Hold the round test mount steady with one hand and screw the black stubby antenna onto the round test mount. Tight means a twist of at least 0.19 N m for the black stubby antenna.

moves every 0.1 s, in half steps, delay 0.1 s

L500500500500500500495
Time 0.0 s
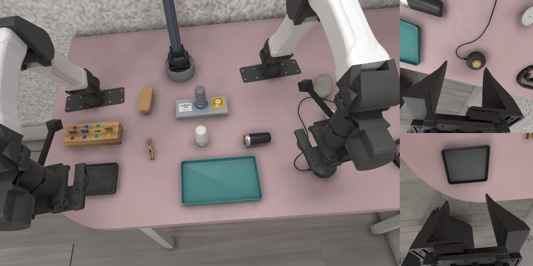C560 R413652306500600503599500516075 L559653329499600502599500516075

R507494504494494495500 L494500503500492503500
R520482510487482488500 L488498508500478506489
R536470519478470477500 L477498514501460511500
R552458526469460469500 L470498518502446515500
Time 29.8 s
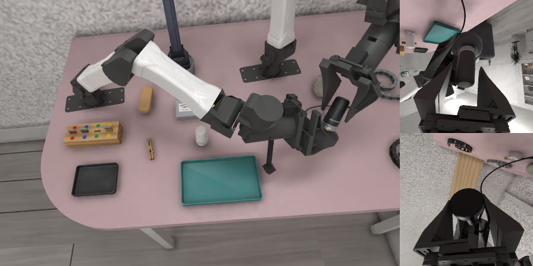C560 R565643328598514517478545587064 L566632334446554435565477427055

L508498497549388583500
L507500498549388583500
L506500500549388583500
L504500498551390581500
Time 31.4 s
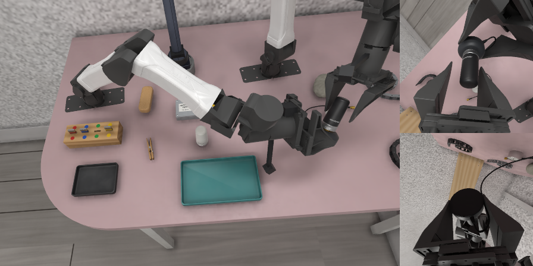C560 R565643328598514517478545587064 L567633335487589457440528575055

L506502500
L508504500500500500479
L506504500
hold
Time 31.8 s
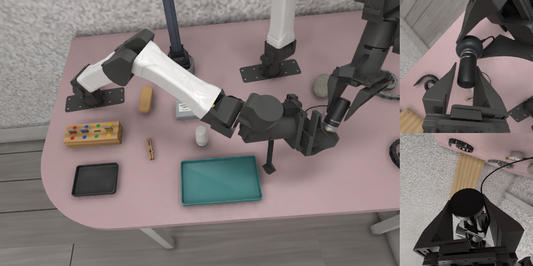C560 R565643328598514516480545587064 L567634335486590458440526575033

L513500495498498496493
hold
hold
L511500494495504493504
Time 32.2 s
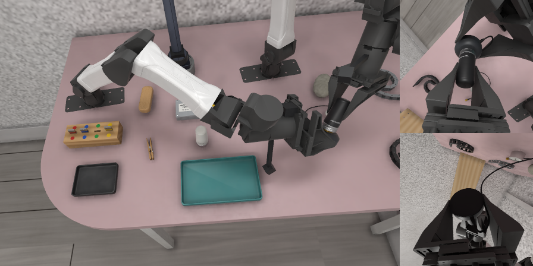C560 R565643328598514516480545587064 L567634335486590458440526576033

L512500492483530474500
L514500491468562449500
L514498491457584431500
L512498492454588429500
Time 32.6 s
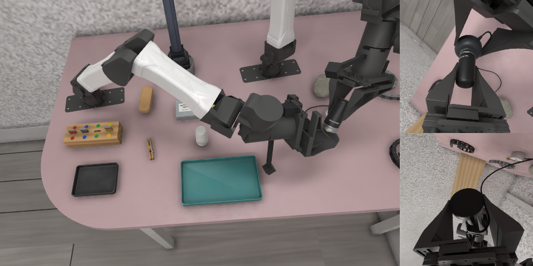C560 R565643328598514515480545587064 L567634335489587451464543583033

L512496492460572440500
L511496491469554453500
L511496491477538466500
L510496492480532468500
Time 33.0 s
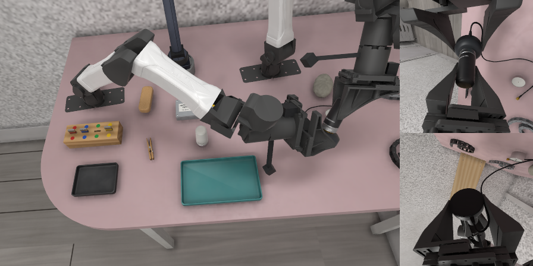C560 R565643328598514515480546587064 L567634335491578438516563576033

L510496492480532471500
L510496492480532471500
L510494492480532471500
L508494491480532471500
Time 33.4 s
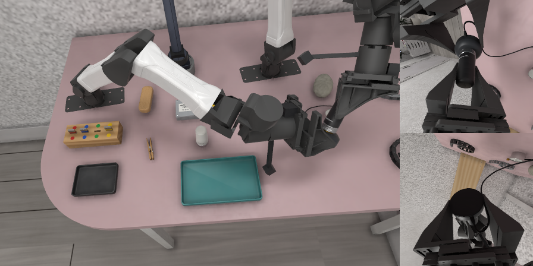C560 R565643328598514515480546587064 L567634334489573432539566565033

L508494491480532471500
L507494493480532471500
L507494493480532471500
L507494493479534470500
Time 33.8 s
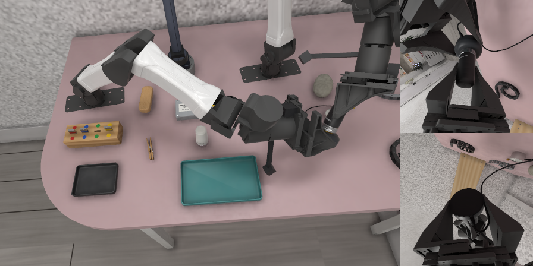C560 R565643328598514515480546587064 L567633334486568428560564549033

L504494493470554456500
L503494494459576441500
L501494493453590430500
L500494494451596426500
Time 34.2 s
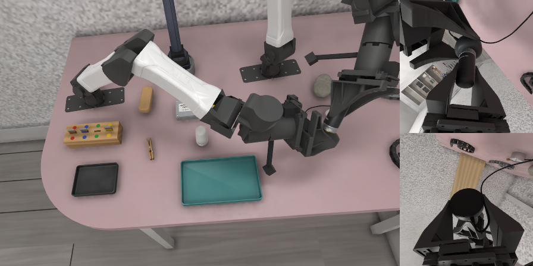C560 R565643328598514516480546586064 L567633334476560424585550513033

L498494496450598427500
L498496496451598426500
L499498499451598426500
L499498501453598427500
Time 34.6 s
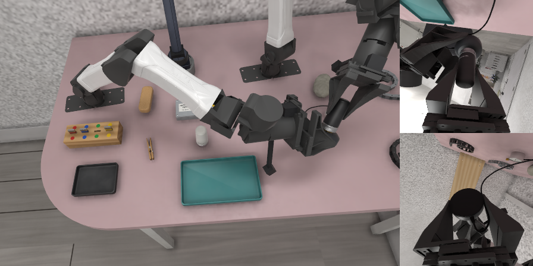C560 R565643328598514516479546586064 L567633334456553428587505452033

L499500501453600427500
L500502500457588434522
L501500499485528478500
L504500498517462529500
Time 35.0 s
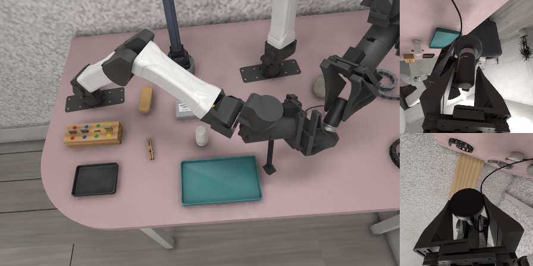C560 R565643328598514517479545586064 L566633334442557441543460419054

L507500495540414563500
L503500497548396578500
L504498498549390583500
L506496497549388583500
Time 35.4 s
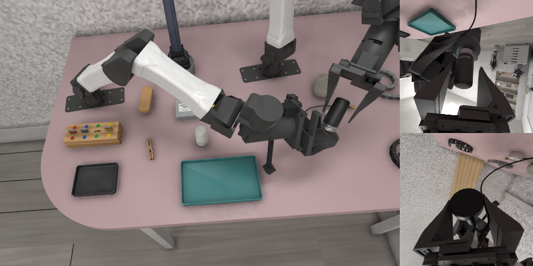C560 R565643328598514517479545587064 L567633334454553429584499445055

L506498497549390583500
L506500497549388583500
L503502500549388583500
L503502500551388581500
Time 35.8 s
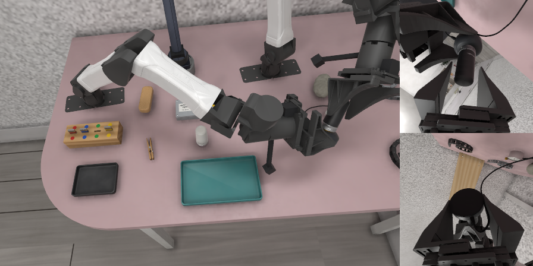C560 R565643328598514517479545587064 L568633333477560423585550514055

L503504503551390581500
L503502503551390581500
L504502501551390581500
L503502503551388581500
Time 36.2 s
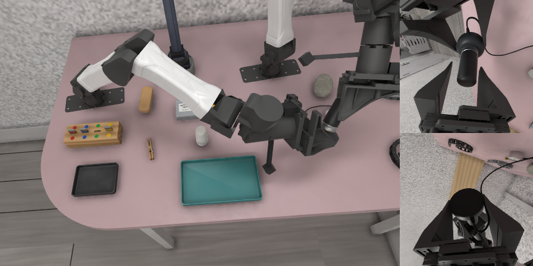C560 R565643328598514517479545587064 L568634334492575435524565572055

L502502504551390581500
L499502504549396577500
L500500503535428553500
L501500501520462526500
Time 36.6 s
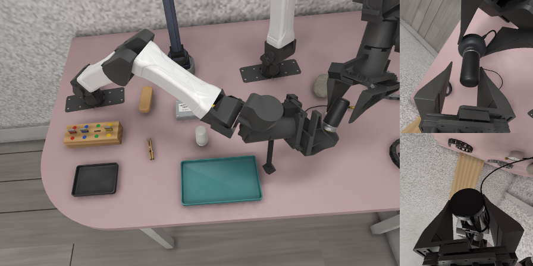C560 R565643328598514517479545587064 L568634335488588454448534578055

hold
hold
L501500499500500500475
hold
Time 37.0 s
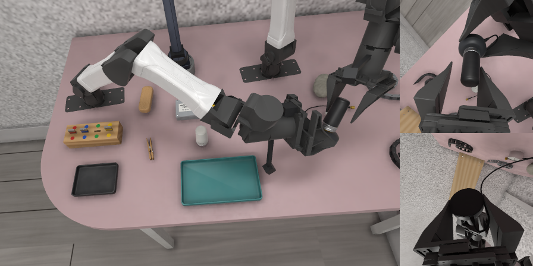C560 R565643328598514517479545587064 L568634335487589457438526574053

hold
L505498491498498496493
L507498493
hold
L507498493495504493500
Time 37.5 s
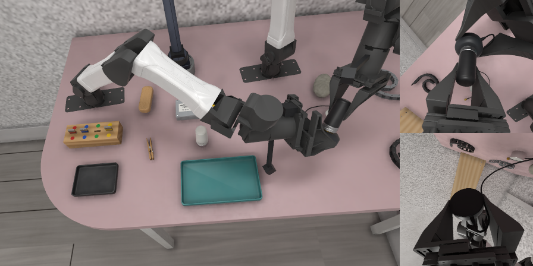C560 R565643328598514515480545587064 L567634336486590458438525575032

L508498491483532474500
L507496490468564449500
L507496490456586433500
L508496491454590429500
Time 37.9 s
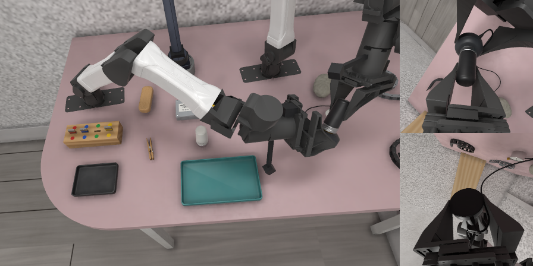C560 R565643328598514515480545587064 L568634335490587452462542583032

L504496490460576440500
L504496493472554456500
L503498494479540467500
L504498496482534473500
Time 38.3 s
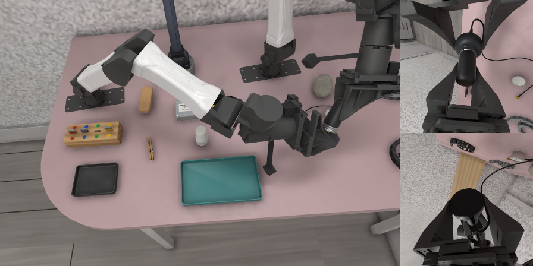C560 R565643328598514516480546587064 L568634334493578438514562577032

L500498494482534473500
L500498494482534475500
L503498497482532475500
L498498496482534475500
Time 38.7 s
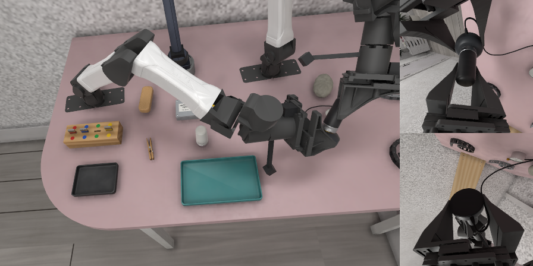C560 R565643328598514516480546586064 L568633334491573432538565565032

L498498496483534474500
L498498496482534475500
L501498499482532475500
L499498499482538473500
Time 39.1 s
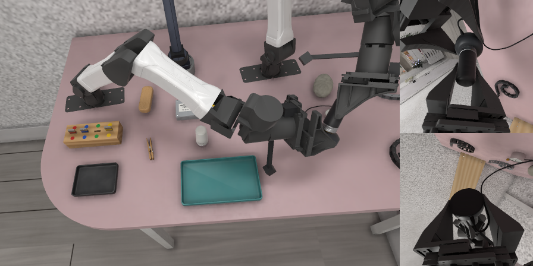C560 R565643328598514516479546586064 L568633334488568427559564549032

L497498497472556459500
L497498497465576444500
L496498499457590434500
L496498499454598429500
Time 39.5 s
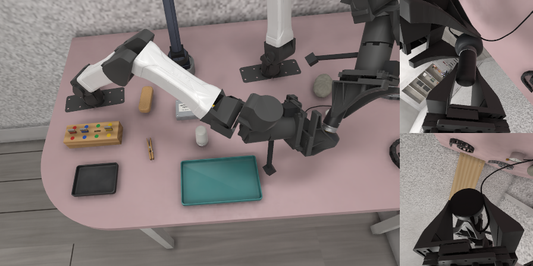C560 R565643328598514516479546586064 L568633333478560423586550514032

L497500500453600427500
L497500500453598427500
L499502501454596426500
L500502503454596426500
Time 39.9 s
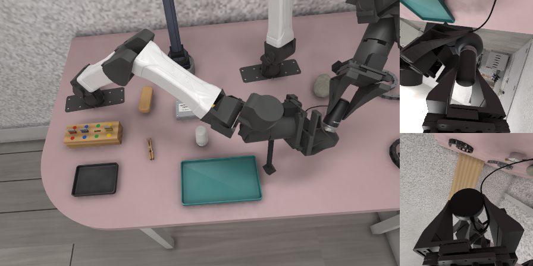C560 R565643328598515516479546586064 L566632334456552427587505451032

L503504503454596426500
L503504503460586434522
L508504500487528475500
L511502497517462523500
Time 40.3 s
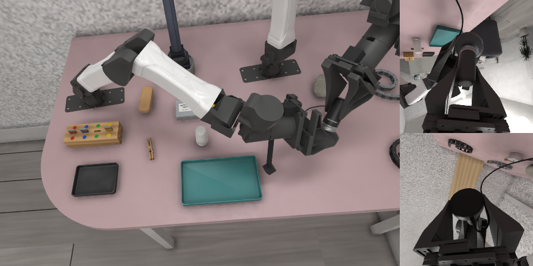C560 R565643328598515517478545586064 L565632334441556441544461419046

L511502494540416560500
L508502497548396576500
L506500497551390581500
L506498497551388581500
